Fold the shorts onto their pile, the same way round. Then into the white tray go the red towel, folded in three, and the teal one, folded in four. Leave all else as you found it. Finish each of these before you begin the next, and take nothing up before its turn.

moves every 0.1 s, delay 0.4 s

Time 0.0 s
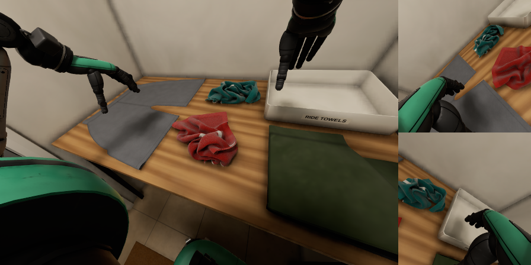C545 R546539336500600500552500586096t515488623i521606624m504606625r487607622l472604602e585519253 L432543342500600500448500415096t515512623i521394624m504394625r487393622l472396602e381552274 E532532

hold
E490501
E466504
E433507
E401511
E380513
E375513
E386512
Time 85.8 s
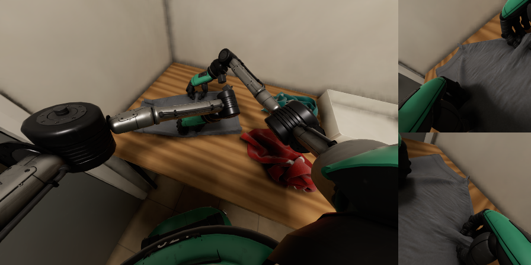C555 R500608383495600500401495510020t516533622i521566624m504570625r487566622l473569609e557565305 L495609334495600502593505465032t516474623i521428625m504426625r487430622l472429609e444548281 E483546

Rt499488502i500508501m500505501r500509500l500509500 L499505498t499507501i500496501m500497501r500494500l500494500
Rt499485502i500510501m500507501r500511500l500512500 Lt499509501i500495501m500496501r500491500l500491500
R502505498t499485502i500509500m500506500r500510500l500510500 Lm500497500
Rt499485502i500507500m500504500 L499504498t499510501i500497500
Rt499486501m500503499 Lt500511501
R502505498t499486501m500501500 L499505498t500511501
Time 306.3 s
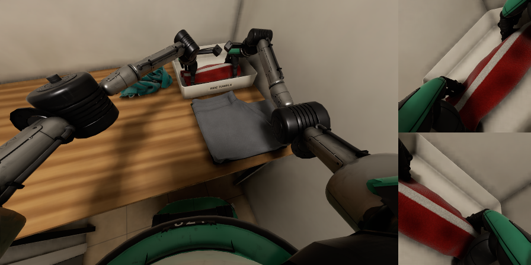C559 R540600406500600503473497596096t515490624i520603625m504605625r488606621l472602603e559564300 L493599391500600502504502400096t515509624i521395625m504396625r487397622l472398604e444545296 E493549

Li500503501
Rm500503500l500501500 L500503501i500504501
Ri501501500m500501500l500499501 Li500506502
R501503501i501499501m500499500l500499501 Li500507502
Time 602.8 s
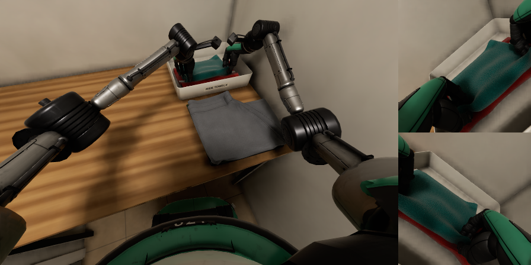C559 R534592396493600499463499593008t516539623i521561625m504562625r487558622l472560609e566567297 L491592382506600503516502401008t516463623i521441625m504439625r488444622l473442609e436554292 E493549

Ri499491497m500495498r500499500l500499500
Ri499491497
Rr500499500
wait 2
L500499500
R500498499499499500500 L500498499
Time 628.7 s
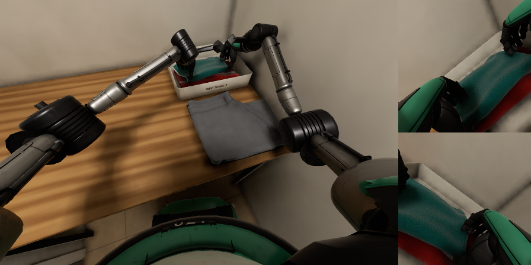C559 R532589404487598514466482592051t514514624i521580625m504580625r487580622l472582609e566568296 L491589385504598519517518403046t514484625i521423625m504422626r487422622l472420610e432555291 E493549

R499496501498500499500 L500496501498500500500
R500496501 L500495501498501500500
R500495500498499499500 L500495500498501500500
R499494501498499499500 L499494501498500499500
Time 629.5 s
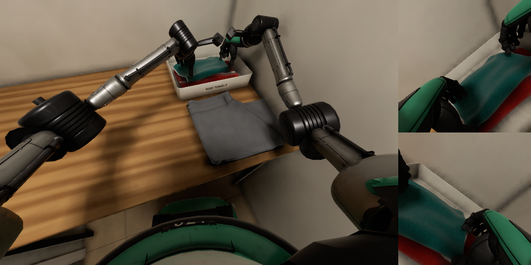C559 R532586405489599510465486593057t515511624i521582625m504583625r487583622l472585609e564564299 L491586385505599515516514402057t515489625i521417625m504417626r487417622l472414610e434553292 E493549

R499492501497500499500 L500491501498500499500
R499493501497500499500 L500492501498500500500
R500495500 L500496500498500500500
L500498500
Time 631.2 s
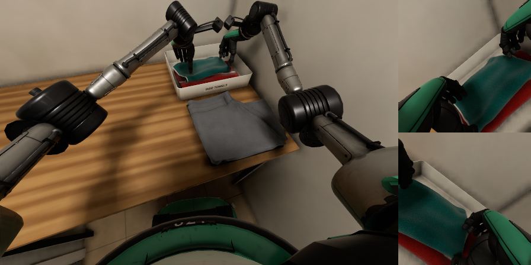C559 R531585404493600498464499593057t515511624i521582625m504583625r487583622l472585609e561556303 L490581386506599508517507402057t515489625i521417625m504417626r487417622l472414610e436549294 E493549

R500506500499500499500
R500506500
R500505500499500500500
R500504500499500500500
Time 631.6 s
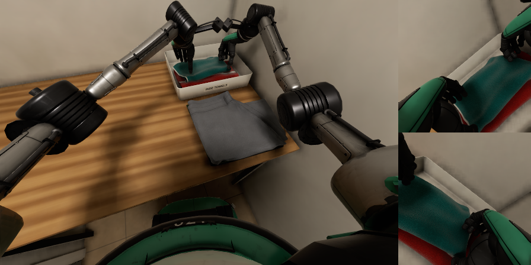C559 R531587404495600494463503593057t515511624i521582625m504583625r487583622l472585609e560555304 L490581386506599508517507402057t515489625i521417625m504417626r487417622l472414610e436549294 E493549

R499502500
hold
R500500499
hold
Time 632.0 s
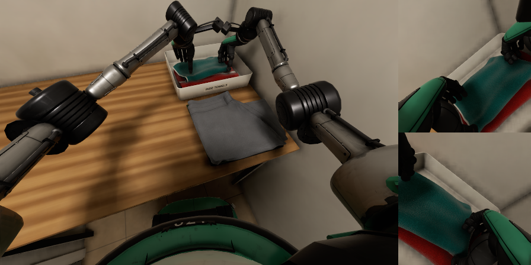C559 R531590404495600493463505593057t515511624i521582625m504583625r487583622l472585609e559554304 L490581386506599508517507402057t515489625i521417625m504417626r487417622l472414610e436549294 E493549

hold
hold
R500500500
R500501500
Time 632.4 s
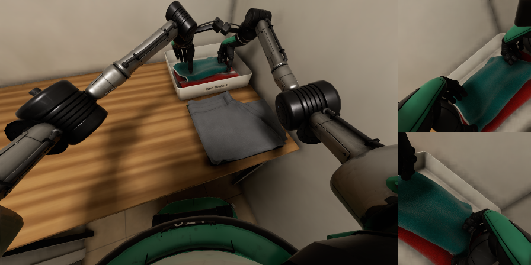C559 R531591404495600493463505593057t515511624i521582625m504583625r487583622l472585609e558554304 L490581386506599508517507402057t515489625i521417625m504417626r487417622l472414610e436549294 E493549

R500501500
R500502500
hold
R500501499
R500501499
R500502500
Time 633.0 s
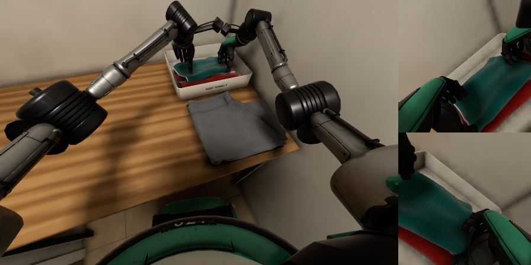C559 R531591404495600493463505593057t515511624i521582625m504583625r487583622l472585609e558554304 L490581386506599508517507402057t515489625i521417625m504417626r487417622l472414610e436549294 E493549

hold
R500501500
R500501499
R500502499
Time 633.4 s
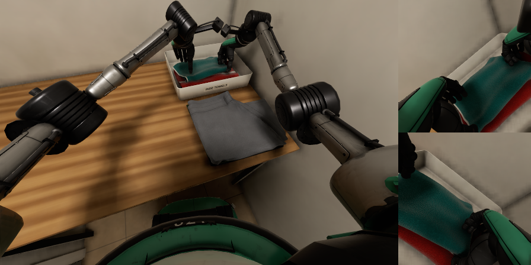C559 R531592404495600493463505593057t515511624i521582625m504583625r487583622l472585609e558555304 L490581386506599508517507402057t515489625i521417625m504417626r487417622l472414610e436549294 E493549

R500502500
R500502500
hold
R500501499
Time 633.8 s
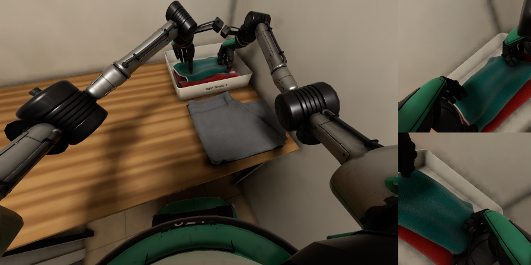C559 R531593404495600493463505593057t515511624i521582625m504583625r487583622l472585609e558555304 L490581386506599508517507402057t515489625i521417625m504417626r487417622l472414610e436549294 E493549

R500502500
R500502500
R499501500
R500500500
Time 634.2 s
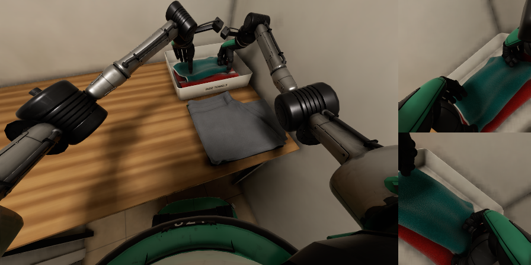C559 R531593404495600493463505593057t515511624i521582625m504583625r487583622l472585609e558555304 L490581386506599508517507402057t515489625i521417625m504417626r487417622l472414610e436549294 E493549

Rm500500501
hold
Rt500501500
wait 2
R500500499t500502500i500498501m500499500r500498500l501498500
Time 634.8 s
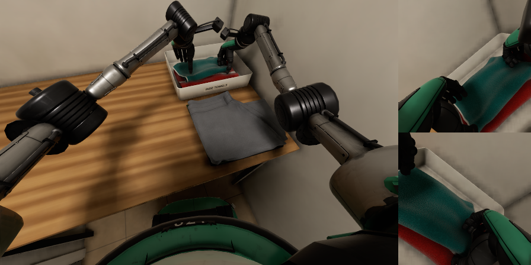C559 R531594404495600493463505593057t515511624i521582625m504582626r487583622l472585609e558555304 L490581386506599508517507402057t515489625i521417625m504417626r487417622l472414610e436549294 E493549

R500500498t500505500i500497500m500498499r500493500l500493500
R500500497t500502500i500498500r500498500l500498500
Rt500504500i500498500m500498500r500495500l500495500
R501500498t500509499i500495500m500497500r500496500l500496500
R501500498t500503500i500496500m500496500r500498500l500498500
R501500498t500503500m500498500r500497500l500497500
R501500498t500508499i500494499m500496500r500496500l500496500
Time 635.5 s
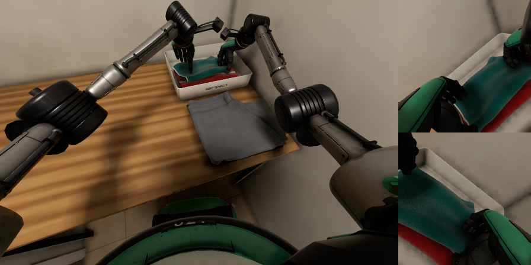C559 R531594404495600493463505593051t515514624i521580625m504580625r487579622l472580609e559556304 L490581386506599508517507402057t515489625i521417625m504417626r487417622l472414610e436549294 E493549

R501500497t501516497i500490498m500495499
Rt501515497i500490499m500494499r500496500l500497500
R501499498i500493499m500494499r500496500l500497500
R501499498t500503500r500495500l500496500
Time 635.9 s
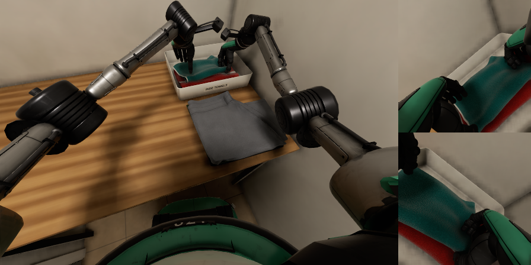C559 R531594403495600493463505593043t515519624i521578626m504577625r487576622l472577609e559557303 L490581386506599508517507402057t515489625i521417625m504417626r487417622l472414610e436549294 E493549

R501500498t499499501i500497500m500497500r500496500l500495500
R501500497t499497501r500497500
Rt500496501i500499501r500499500l500499500
R501500498499500500500t500493502i500501501m500500501r500502500l500503500
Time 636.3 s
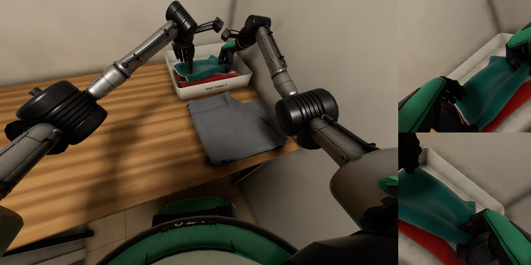C559 R531594402495600493463505593021t516535622i521569624m504571624r487570622l472572609e560558303 L490581386506599508517507402057t515489625i521417625m504417626r487417622l472414610e436549294 E493549

Rt500492501i500502500m500501501r500504500l500504500
Rt499494501r500504500l500504500
hold
hold
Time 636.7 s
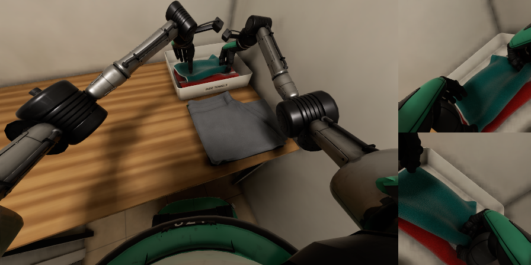C559 R532594401495600493463505593022t515532623i521568625m504569624r487566622l472568609e561559302 L490581386506599508517507402057t515489625i521417625m504417626r487417622l472414610e436549294 E493549

hold
R500500499t500501500i500499500m500499500r500499500l500499500
R501500498t500502500r500498500l500498500
R502500497t500505499r500495500l500495500
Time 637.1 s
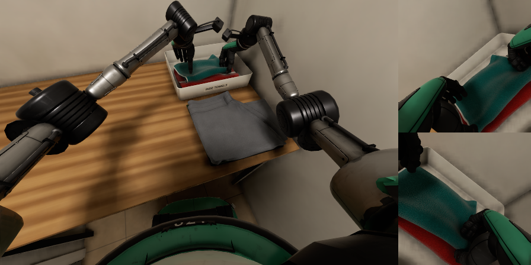C559 R532594401495600492463506593031t515524624i521570625m504570625r487571622l472573609e561559302 L490581386506599508517507402057t515489625i521417625m504417626r487417622l472414610e436549294 E493549

Rt501508498i500497499m500498499
R501500497t501509498i499496499r500497500l500497500
R502499497
R502500497t500503500
R502500497m500498500r500499500l501499500
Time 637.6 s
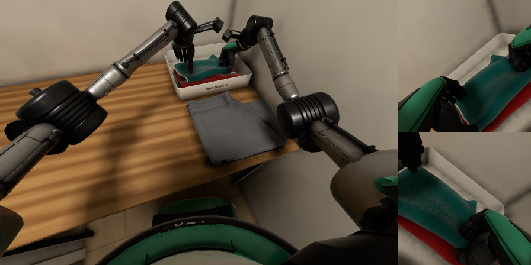C559 R532594400495600492463505593028t515527624i521570625m504570625r487567622l472569609e561560302 L490581386506599508517507402057t515489625i521417625m504417626r487417622l472414610e436549294 E493549

R502500498t500501500i500497500
R502500498t500502500m500497500r500498500l500498500
R502500498i500497500
R502500497t500502500i500496500r500498500l500498500
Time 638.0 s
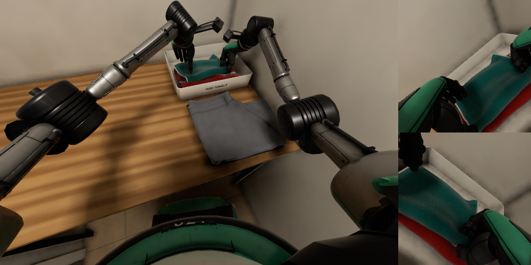C559 R533594399495600492463505593020t516534623i520568625m504568625r487565622l472567609e562561301 L490581386506599508517507402057t515489625i521417625m504417626r487417622l472414610e436549294 E493549

Rt500503499m500498499r500498500l500498500
R501500498501500499500i500496499m500497500r500498500l500498500
Rt500503499i500496499
R501500498500500500500l500499500
